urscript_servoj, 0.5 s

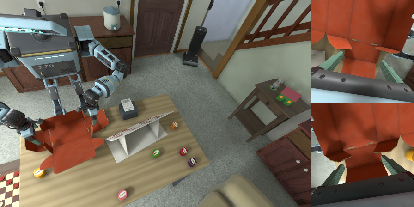R joints 103 38 -79 91 85 -87 -42, 548 -184 96, -1 13 -99, 100 6 0, 110. L joints 105 34 -83 95 84 -85 -27, 531 137 96, 0 -13 -99, -100 -6 1, 110. Torso joints 403. Base. Camera 1197 115 1075, -49 40 -78, 44 88 17
servoj([1.8025, 0.6659, -1.3781, 1.5895, 1.4761, -1.5206, -0.7340]) # right
rq_move(0) # right
servoj([1.8384, 0.5990, -1.4415, 1.6551, 1.4701, -1.4804, -0.4647]) # left
rq_move(0) # left
set_torso([0.403])
set_base([0.000, 0.000, 0.0000])

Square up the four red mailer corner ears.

servoj([1.7700, 0.4988, -1.4254, 1.5199, 1.4145, -1.4664, -0.6345]) # right
servoj([1.8052, 0.4097, -1.4825, 1.5237, 1.4162, -1.4271, -0.4051]) # left
set_base([0.000, 0.000, -0.0006])
